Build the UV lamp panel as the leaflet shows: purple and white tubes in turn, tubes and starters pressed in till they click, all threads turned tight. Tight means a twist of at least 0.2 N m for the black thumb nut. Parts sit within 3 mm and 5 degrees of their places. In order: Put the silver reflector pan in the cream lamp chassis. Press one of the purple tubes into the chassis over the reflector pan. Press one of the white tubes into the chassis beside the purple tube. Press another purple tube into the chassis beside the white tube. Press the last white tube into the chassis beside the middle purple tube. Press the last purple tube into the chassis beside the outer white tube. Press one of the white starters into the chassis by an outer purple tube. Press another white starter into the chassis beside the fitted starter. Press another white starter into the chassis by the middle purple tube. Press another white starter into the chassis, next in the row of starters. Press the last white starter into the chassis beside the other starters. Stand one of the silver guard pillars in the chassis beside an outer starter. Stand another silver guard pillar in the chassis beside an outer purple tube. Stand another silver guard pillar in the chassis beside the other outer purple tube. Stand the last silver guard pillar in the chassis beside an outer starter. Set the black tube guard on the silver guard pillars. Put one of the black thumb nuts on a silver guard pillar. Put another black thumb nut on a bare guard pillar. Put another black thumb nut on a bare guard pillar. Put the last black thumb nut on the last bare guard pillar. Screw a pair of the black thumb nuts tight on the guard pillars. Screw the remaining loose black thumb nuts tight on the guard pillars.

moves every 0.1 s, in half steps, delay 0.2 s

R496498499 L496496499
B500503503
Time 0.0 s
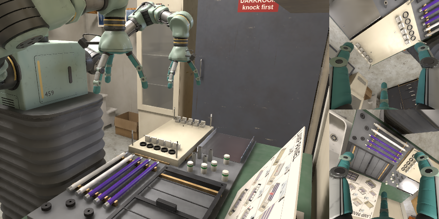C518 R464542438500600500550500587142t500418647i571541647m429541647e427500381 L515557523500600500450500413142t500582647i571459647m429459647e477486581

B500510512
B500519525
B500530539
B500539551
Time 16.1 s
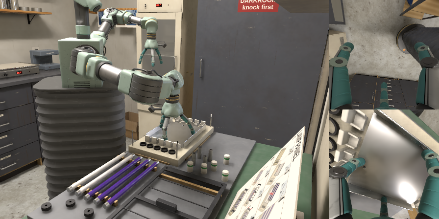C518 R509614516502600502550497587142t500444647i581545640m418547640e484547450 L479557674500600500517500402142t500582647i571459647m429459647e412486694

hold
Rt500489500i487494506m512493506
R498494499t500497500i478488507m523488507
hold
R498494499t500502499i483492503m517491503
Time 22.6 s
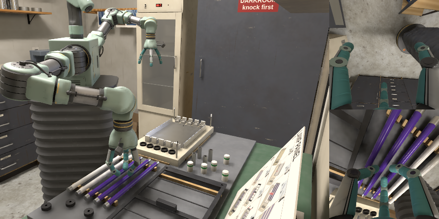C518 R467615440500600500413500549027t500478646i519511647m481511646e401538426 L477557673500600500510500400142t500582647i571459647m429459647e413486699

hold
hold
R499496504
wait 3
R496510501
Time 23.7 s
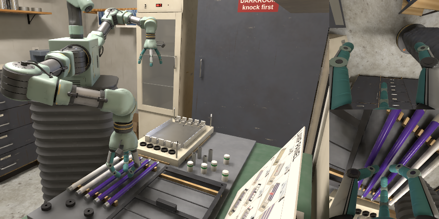C518 R467618441499600500413499549027t500478646i519511647m481511646e402539426 L477557673500600500510500400142t500582647i571459647m429459647e413486699

hold
hold
R498496501
hold
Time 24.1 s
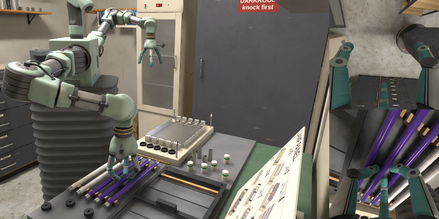C518 R467621441500600500413500549027t500478646i519511647m481511646e402539426 L477557673500600500510500400142t500582647i571459647m429459647e413486699

Rt500504500i496498500m503498500
Rt500505500m504498500
Ri495497500
Rt500499500i495497500m500500499
Ri495496500m499500500
Ri494496499
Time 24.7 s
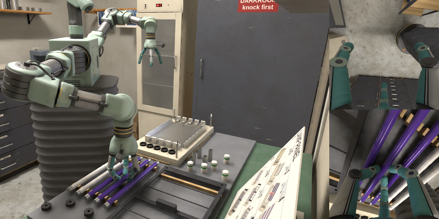C518 R467621441500600500413500549022t500480647i516510648m483510647e402539426 L477557673500600500510500400142t500582647i571459647m429459647e413486699

Ri494496499
Ri493495499
hold
Ri493495499
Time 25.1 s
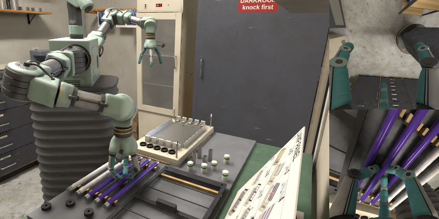C518 R467621441500600500413499549021t500479647i512508648m482510647e402539426 L477557673500600500510500400142t500582647i571459647m429459647e413486699

Rt500502499i496496497m501499499
Rt500514494i482488488m515491492
Rt500525487i470481474m528484481
Rt500532480i464476463m534480471
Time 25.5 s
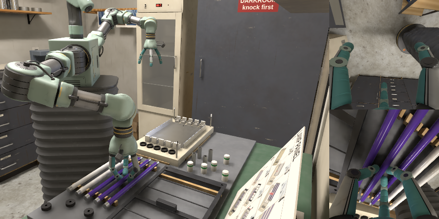C518 R467621441500600500413499549016t500480647i508507648m485509645e402539426 L477557673500600500510500400142t500582647i571459647m429459647e413486699

R498494501t500530481i470477467m527483476
R498484501t500530481
R499470503
R502448512i470477468
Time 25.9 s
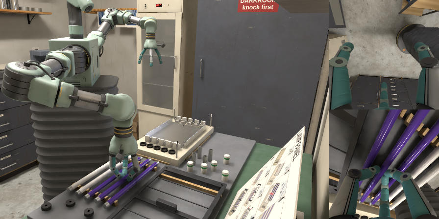C518 R467620441500600500413500549008t500482646i502507645m492507642e402539426 L477557673500600500510500400142t500582647i571459647m429459647e413486699

R507432525
R516426552501500502500
R525432578502500506500
R536448608503500508500
